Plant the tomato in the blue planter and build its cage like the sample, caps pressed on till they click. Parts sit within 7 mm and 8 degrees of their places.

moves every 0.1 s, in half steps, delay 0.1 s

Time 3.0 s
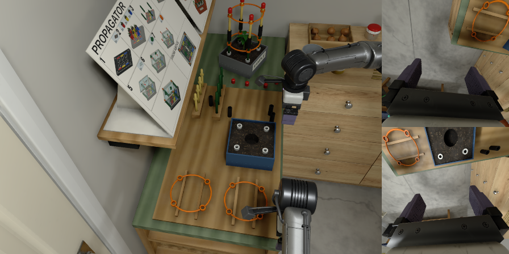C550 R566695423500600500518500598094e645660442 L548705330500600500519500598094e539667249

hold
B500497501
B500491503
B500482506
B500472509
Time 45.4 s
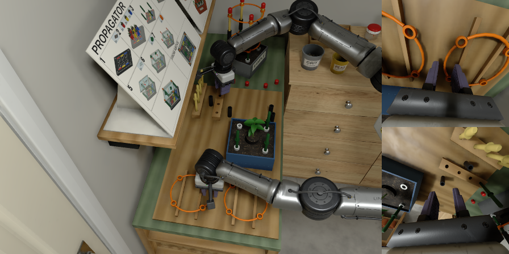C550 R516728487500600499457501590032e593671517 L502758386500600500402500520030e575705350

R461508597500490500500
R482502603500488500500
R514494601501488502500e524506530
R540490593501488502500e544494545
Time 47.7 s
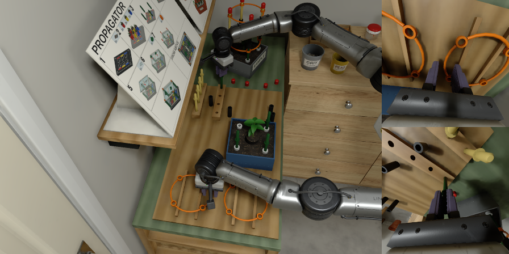C550 R520740522500600500444500583010e601681527 L502758386500600500402500520030e575705350

R500498500
R500484500
R500468500
R501460494
R505458485e504476499
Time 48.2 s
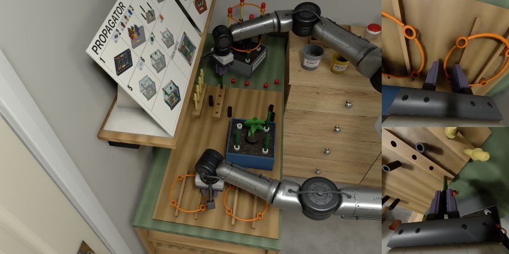C550 R520737522499600500444500583010e601680527 L502758386500600500402500520030e575705350

R512464456e508474502
R521468426e509476503
R526474409
R526476401
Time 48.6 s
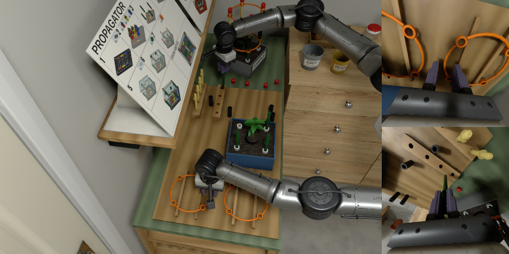C550 R522729513499600500444500583010e603675527 L502758386500600500402500520030e575705350

R523478401
R522476399e489476483
R518474400e482472476
R515470399e476472470
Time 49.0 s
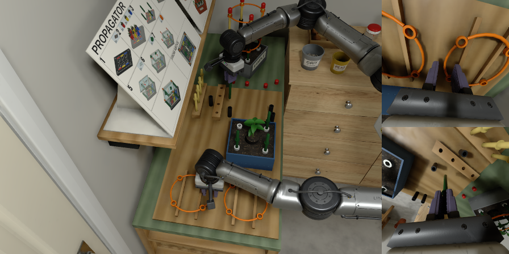C550 R528723492499600500444500583010e602671525 L502758386500600500402500520030e575705350

R512470399e472474465
R513474400e469474460
R513486400499502498500
R514496405
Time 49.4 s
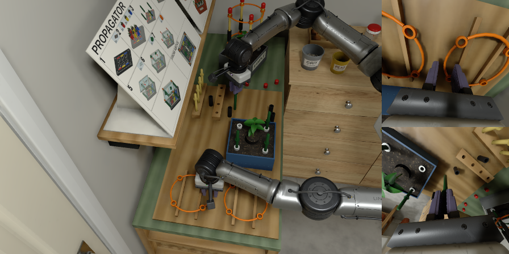C550 R531717470500600500444500583010e597665518 L502758386500600500402500520030e575705350

R511506426
R507506452
R503506476500500500500
hold
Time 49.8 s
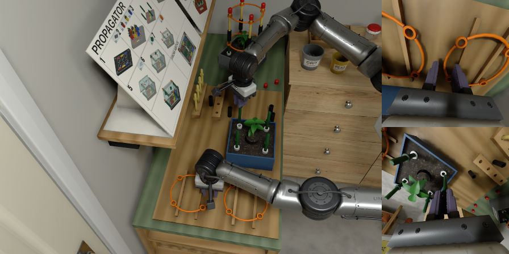C550 R533718453500600500445500583010e591663511 L502758385500600500402500519030e575705350

hold
hold
R499508503
R499516503
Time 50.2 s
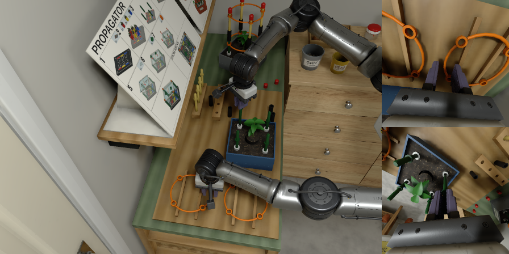C550 R533718452500600500445500583010e590663510 L502758386500600500402500520030e575705350

R501526502e498506501
R500534500e498508501
R500544500e496514501
R500546500e493518500
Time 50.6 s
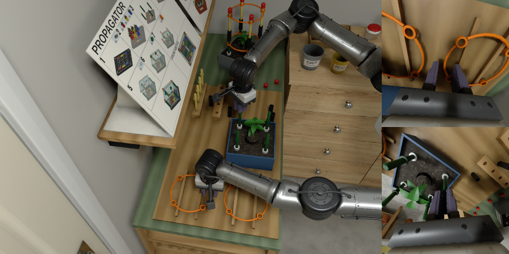C550 R533724453500600500445500583010e590665511 L502758386500600500402500520030e575705350

R500540500e493518500
R500532500e496512501
R500518500
hold
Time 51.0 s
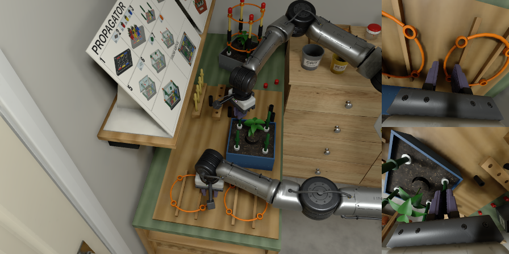C550 R533733453500600500445500583010e589668511 L502758386500600500402500519030e575705350

R498502501
hold
L500502500
L499516498
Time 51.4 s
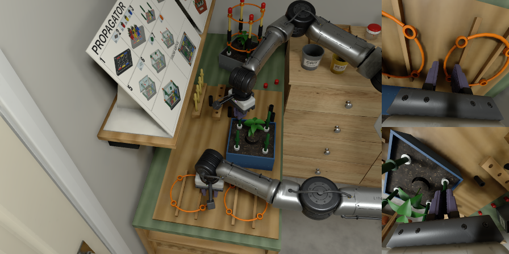C550 R533733453500600500445500583010e588668510 L502758386500600500402500520030e575705350

L499532498
L500538500
L500534500
L499520498
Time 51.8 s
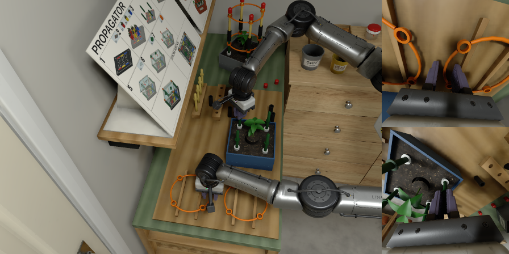C550 R533733453500600500445500583010e588668510 L502764385500600500402500520030e576708353

L500506500
hold
R500502500498500501518 L500500500500500500470
hold
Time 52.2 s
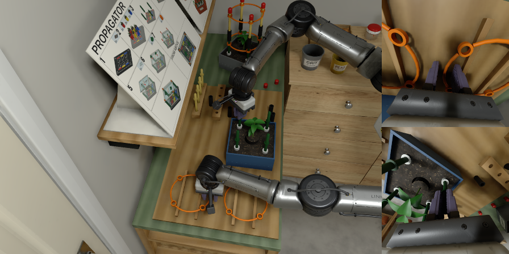C550 R533733453500600500445501583010e588668510 L501766385500600500402500519030e576709354

L500500500
R500502500
hold
hold
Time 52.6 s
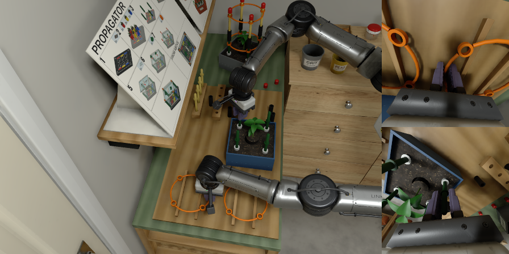C550 R533733453500600499445501583023e589669511 L501766385500600500402500520009e576709355

hold
hold
R500496500 L500496500
R500482500 L503484501500504500500
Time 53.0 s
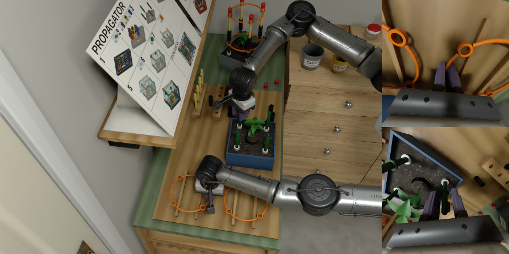C550 R533733453500600499445501583028e589669511 L501766385500600500402500520008e576709355

R500466500 L505468504500508500500
R497448502 L510446512500518500500
R496440512502504499510 L518430520502530499500e489466464
R491454542502516499500 L521424525502536499500
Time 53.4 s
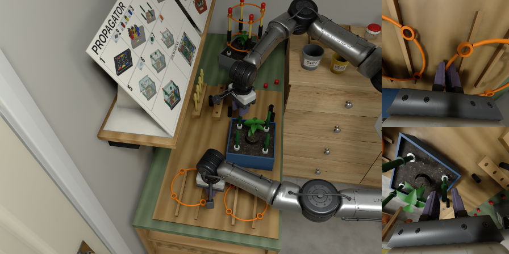C550 R533724453500600499445501584028e590666511 L503757387500600500404500530008e575707349

R484480570500526500500e525496527 L524426525500536500500
R483520580500532500500e524514532 L525428527500536500500
R487556575500532500500e517526530 L524428530500536500500
R490582564500532500500 L525428527499536498500
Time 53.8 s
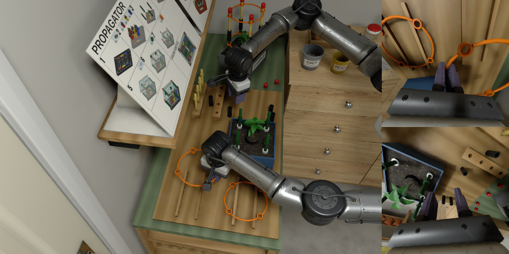C550 R530726470500600499465501594038e595667518 L509739394500600500418500557008e574697343

R493590555503530501500 L525430527499534498500
R494592549502530499500 L526436528502536499500
R495586547500530500500e502534511 L529444529502536499500
R497568535500522500500 L529452529500534500500
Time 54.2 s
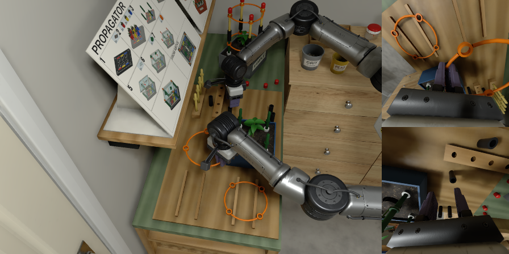C550 R528743480501600500485500599038e596674521 L514726399500600500434500575008e574691344

R498544523500512500500 L530462528500536500500
R498520511 L530470528500536500500e503482501
L532482527500536500500e499486503
R499500498 L535492527500536500500e501494497
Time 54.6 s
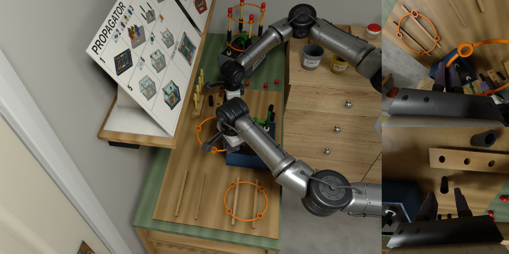C550 R528751484501600500493500600038e596679521 L521718405500600500456500590008e574687345

L536498526500534500500
L536502526500534500500
L536506526501536497500
L538508528501536497500
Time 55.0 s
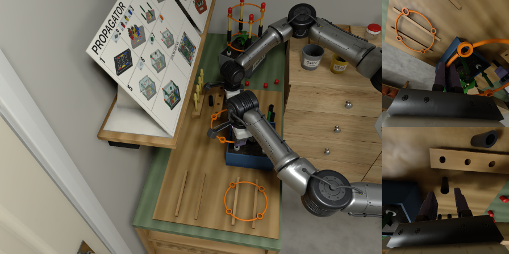C550 R528751484500600500493500600038e595678521 L529718411500600500482500598008e574686344

L538512528500536500500
L536512526500534500500
L535510525500532500500
L529506519500526500500
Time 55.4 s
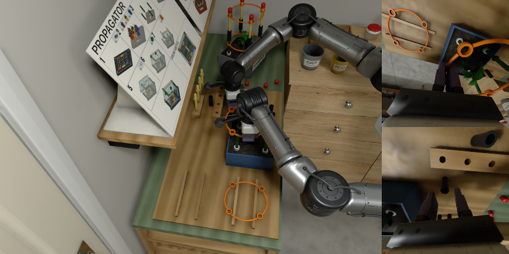C550 R528751484500600500493500600038e595678521 L537721417500600500508500600007e574689345

L519506511500516500500
L509504506502508499500
hold
L500500500500500500500
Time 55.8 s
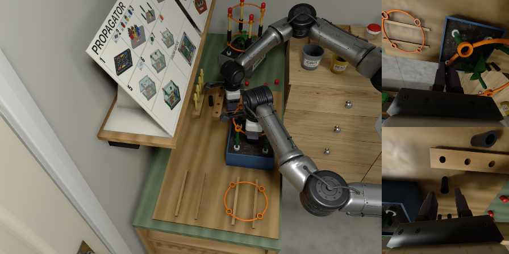C550 R528751484500600500493500600038e595678521 L540721419500600500520500598007e574690346

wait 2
L500506500
L499512498499502498500
L499516498
L500518500
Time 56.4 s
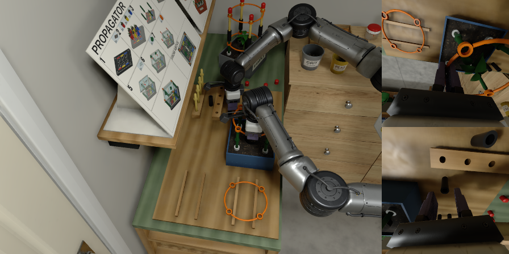C550 R528751484500600500493500600038e595678521 L540723419501600500520500598007e574691346

L500524500
L500530500e499510496
L500536500
L500538500
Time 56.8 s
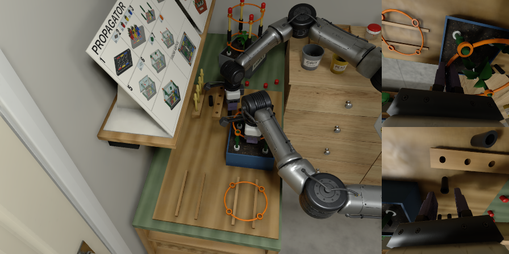C550 R528751484500600500493500600038e595678521 L540729419501600499520500598007e574694346

L500536500
L500528500
L500514500
L500504500
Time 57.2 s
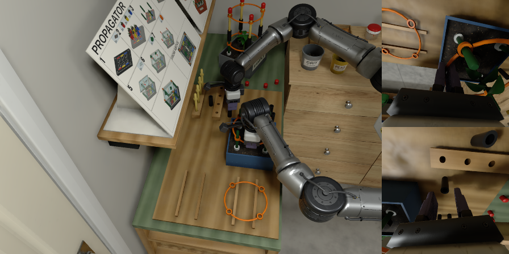C550 R528751484500600500493500600038e595678521 L540736419501600499520500598007e574697345

hold
hold
R501514502e499514503
R503528501501502502500e502524506
R502540499e496526501
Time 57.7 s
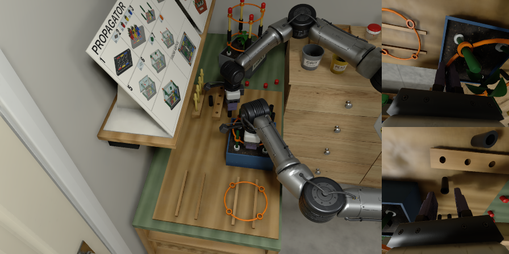C550 R528752484500600500493500600038e595679522 L540736419501600500520500598007e574697345

R500544500e493524497
R500540500
R500530500 L500500500
R500516500
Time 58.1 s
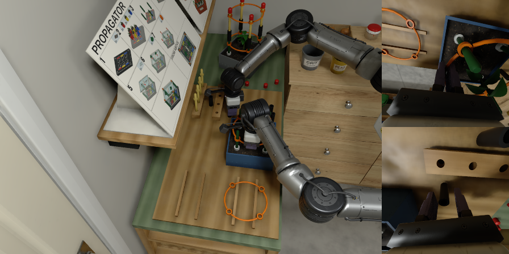C550 R528761484500600500494500600038e594685521 L540736419501600500520500598007e574697345

R500506500
hold
R500500500500500500462 L500500500500500500517
hold
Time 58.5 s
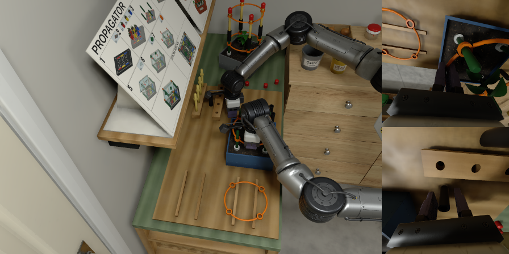C550 R528763484500600500494500600038e594686521 L540736419501600500520500598007e574697345

hold
hold
hold
hold
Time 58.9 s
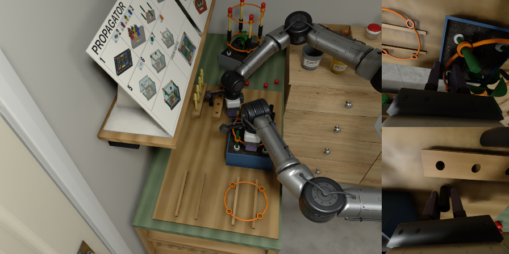C550 R528763484500600500494500600020e594686521 L540736419501600500520500598024e574697345

hold
hold
R501496497 L500498500
R502482496 L500486500
R506464491 L499474496500500500506
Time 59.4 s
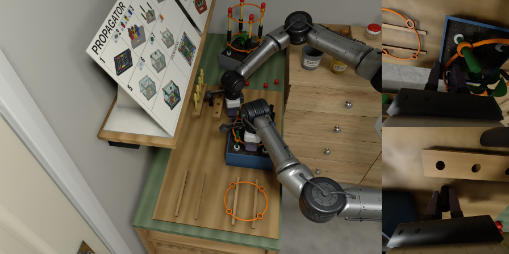C550 R528763484500600500494500600018e594686521 L540736419501600500520500598024e574697345

R517440475 L495472477
R529422457 L491478453
R536414445e510454501 L485494426
R538414444 L482510407
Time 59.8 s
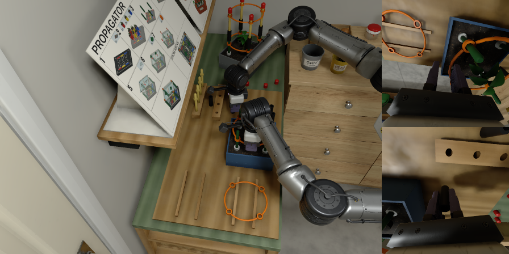C550 R532750478499600500494500600018e596681523 L539731414501600500520500598031e573695341

R538414444 L480526401e507512412
R538416441 L481536405500498500500
R539418439 L482548411
R538422434e498454482 L483554416
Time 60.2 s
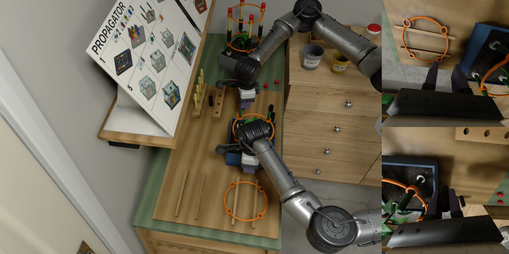C550 R540732466499600500494500600018e598671522 L535735394501600500520500598030e575698323

R538430427 L483558416
R537440418 L483558416
R533460409 L484556417
R530474399e465464439 L484554422499500503500
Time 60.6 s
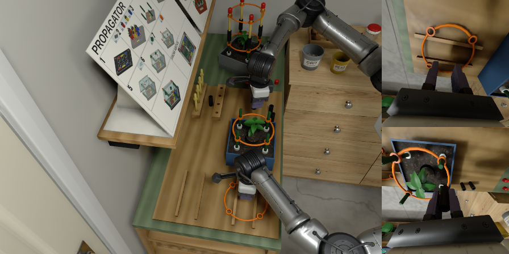C550 R548717450499600500494499600018e596662516 L531748375501600500519500598030e579705309

R527486396e460466428 L489542440
R523494401e461476430 L495526463
R517500424e470486443 L496514483
R510502450
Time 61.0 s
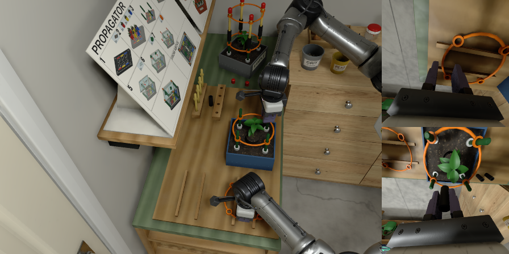C550 R554713428500600501494499600018e588655502 L529757362500600500519500598030e583709300

R505500475
hold
hold
hold
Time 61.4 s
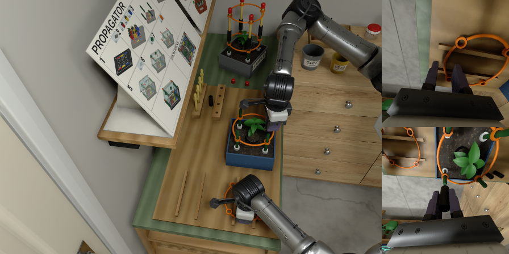C550 R556713421500600500494500600018e585654497 L529757361500600500519501598030e583709300

R498512501
R498522501498500501500
R501526502
R501524502
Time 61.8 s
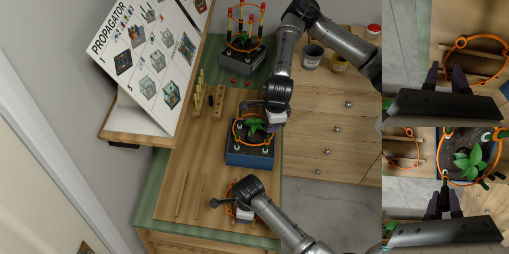C550 R556716422499600500494500600018e585656497 L529757361500600499519501598030e583709300

R500526500
R500530500
R500534500
R501542502
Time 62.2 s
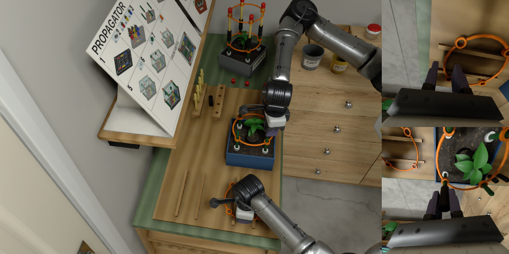C550 R556722422499600499494501600018e583659497 L529757361499600500519501598030e583709300

R504542502e492514498
R504536502e493510497
R504530502
R506528501
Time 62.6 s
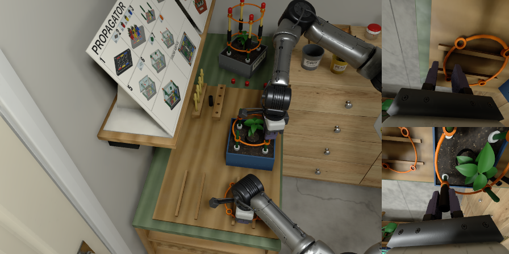C550 R555725422498600499494501600018e583660497 L528757362499600500519501598030e583709300

R506520501
R504510502
R503498501
R503490501
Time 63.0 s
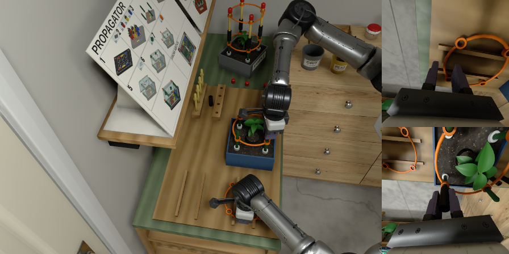C550 R556725422499600499494501600018e583660497 L529757361500600499519501598030e583709300

R500490500
R498494501
hold
hold
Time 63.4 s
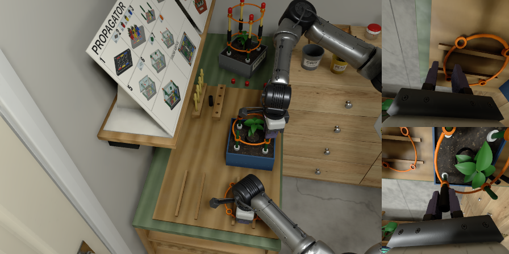C550 R556723422499600499494501600018e583659497 L529757361500600500519501598030e583709300

R500506500
R500510500500500500516
R500508500
hold
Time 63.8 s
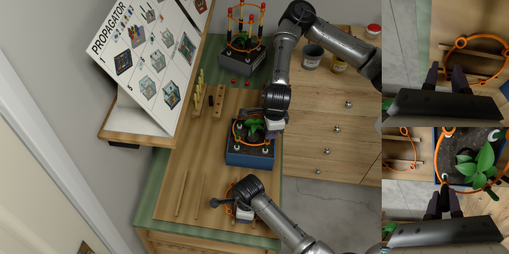C550 R556725422499600499494501600018e583660497 L529757361500600500519501598030e583709300

hold
hold
hold
R500498500
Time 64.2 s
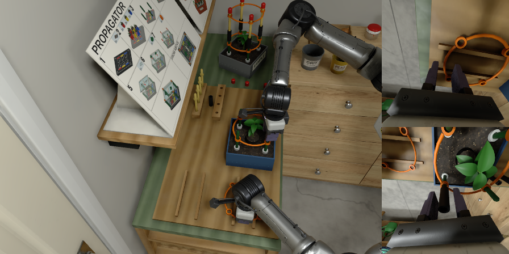C550 R556725422499600499494501600034e583660497 L529757361500600500519501598030e583709300

R500484500
R500468500
R501454502500498500500
R505448511500496500504e518474510
